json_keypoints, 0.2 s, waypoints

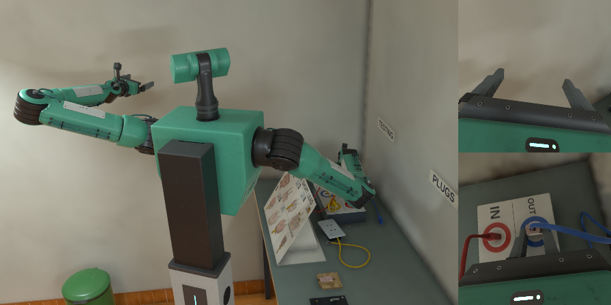R 768 -307 87, 54 26 -80, 43 -90 0, 27. L 416 501 636, 100 -3 -7, -5 -97 -22, 110. Base. Camera -1217 -631 1165, 83 37 -42, 38 -92 -7
{"right": {"points": [703.1, -337.7, 183.7, 757.6, -285.8, 87.4, 777.9, -327.8, 87.6]}, "left": {"points": [296.2, 505.3, 644.3, 412.9, 438.1, 621.9, 418.9, 564.8, 650.4]}, "base": [0.0, 0.0, 0.000]}

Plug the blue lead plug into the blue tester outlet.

{"right": {"points": [704.1, -336.4, 160.7, 762.1, -297.8, 62.6, 770.7, -315.8, 62.6]}, "left": {"points": [299.0, 504.1, 644.4, 415.6, 436.9, 621.7, 421.7, 563.6, 650.4]}, "base": [0.3, 0.0, 0.000]}
